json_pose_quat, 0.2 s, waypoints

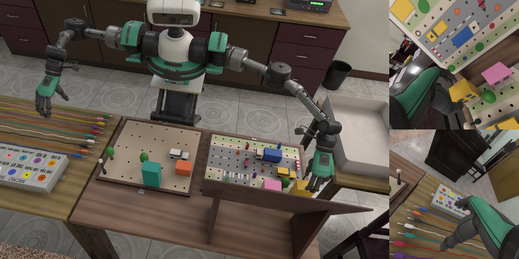R 460 -422 1024, 1 0 -100, 98 -17 1, 96, tips 15 -12 123, 21 106 124, 4 106 125, -13 107 122, -28 104 102. L 567 639 961, 1 0 -100, -100 0 -1, 52, tips 15 -13 124, 23 -80 125, 7 -81 125, -10 -41 62, -22 -40 56. Base. Camera 1167 258 1790, -68 -8 -73, -18 98 5
{"right": {"position": [0.460, -0.422, 1.024], "rotation": [0.004, 0.766, 0.643, 0.002], "gripper": 0.096, "thumb": [0.015, -0.012, 0.123], "index": [0.021, 0.106, 0.124], "middle": [0.004, 0.106, 0.125], "ring": [-0.013, 0.107, 0.122], "little": [-0.028, 0.104, 0.102]}, "left": {"position": [0.567, 0.639, 0.961], "rotation": [0.003, -0.705, 0.709, -0.003], "gripper": 0.052, "thumb": [0.015, -0.013, 0.124], "index": [0.023, -0.080, 0.125], "middle": [0.007, -0.081, 0.125], "ring": [-0.010, -0.041, 0.062], "little": [-0.022, -0.040, 0.056]}, "base": [0.000, 0.000, 0.000]}

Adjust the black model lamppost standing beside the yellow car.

{"left": {"position": [0.524, 0.652, 0.979], "rotation": [0.003, -0.706, 0.709, -0.004], "gripper": 0.048, "thumb": [0.015, -0.017, 0.124], "index": [0.024, -0.078, 0.125], "middle": [0.006, -0.078, 0.125], "ring": [-0.010, -0.040, 0.066], "little": [-0.022, -0.039, 0.060]}}
